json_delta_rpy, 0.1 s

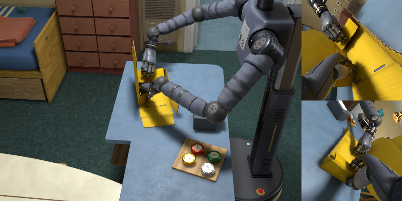R 576 -125 60, 26 13 -96, -11 99 11, 41, tips 17 22 124, 21 79 125, 4 77 125, -12 72 122, -28 74 110. L 580 65 24, 33 2 -94, -24 97 -7, 0, tips 20 -59 121, 19 -74 125, 3 -57 129, -11 -51 119, -24 -86 109. Base. Camera 505 1546 1236, 3 -77 -63, -100 -2 -2

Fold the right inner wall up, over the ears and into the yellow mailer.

{"right": {"position": {"x": 0.4, "y": -0.5, "z": -1.2}, "rotation": {"roll": 0.0, "pitch": -2.5, "yaw": 0.8}, "grip": 0.28}, "left": {"position": {"x": -0.1, "y": 0.4, "z": -0.1}}}
